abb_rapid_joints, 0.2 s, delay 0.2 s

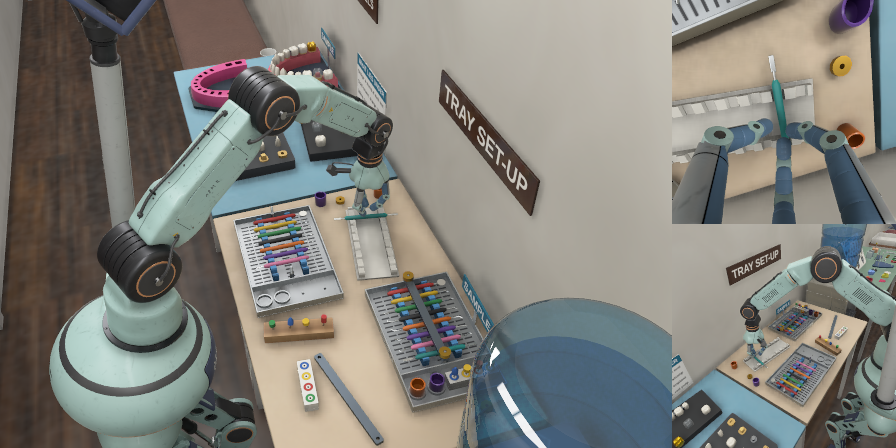R joints -32 41 83 -2 48 -15, 473 327 57, -1 6 -100, 67 74 4, 15, tips 0 -23 146, 10 5 146, -10 6 146. Torso joints 272. Base. Camera 212 -934 1168, 10 73 -67, 99 -16 -2
MoveAbsJ [-32.4,40.8,82.7,-1.6,48.3,-14.9], vmax, fine, tool0;
g_MoveTo 14.8;
Set_thumb [0.0,-23.0,146.4];
Set_index [10.1,5.4,146.5];
Set_middle [-10.3,5.7,146.0];
Set_torso [272.4];
Set_base [0.0,0.0,0.0];

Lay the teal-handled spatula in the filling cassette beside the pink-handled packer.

MoveAbsJ [-32.2,39.5,85.3,-1.4,46.1,1.5], vmax, fine, tool0;
g_MoveTo 15.1;
Set_thumb [0.0,-22.5,146.3];
Set_index [10.4,5.4,146.5];
Set_middle [-10.6,5.8,146.2];
Set_base [0.0,-0.1,0.0];
